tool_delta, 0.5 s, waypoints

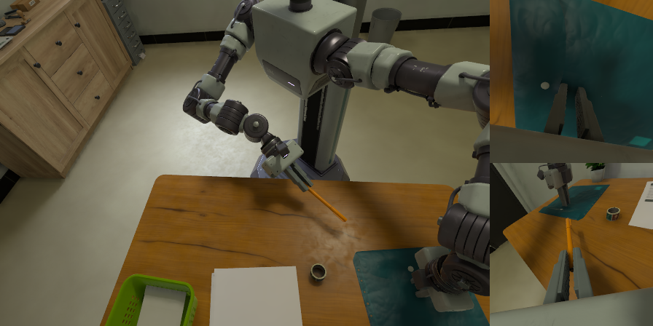R 104 632 370, 60 44 -67, -75 0 -67, 9. L 320 702 132, 0 100 4, 2 4 -100, 16. Camera 1450, -9 79 60, 99 12 0

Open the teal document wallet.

R500502502500500500492 L499483506503499500538
